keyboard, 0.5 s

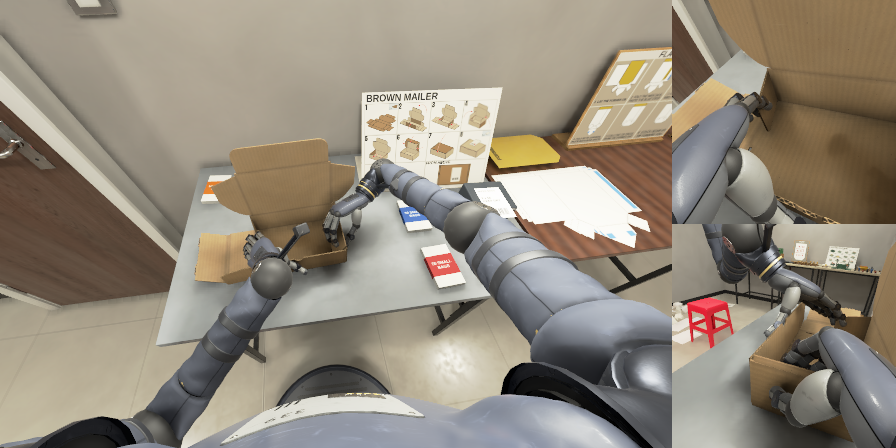R 19 580 364, -11 76 -65, -92 -32 -23, 14, tips 17 38 122, 21 67 125, 4 68 124, -12 68 121, -28 69 109. L -142 591 332, 24 90 35, 79 3 -61, 96, tips 15 37 106, 22 -130 107, 4 -131 108, -12 -131 104, -31 -125 83. Base. Head -6 54. Camera 629, 0 81 59, 100 0 0

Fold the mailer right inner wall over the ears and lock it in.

R> f21 i1 l4 x14 thumb 0 -9 5 index 0 6 2 middle 0 2 1 ring 0 1 1 little 0 -1 0 B 0 0 -0.1
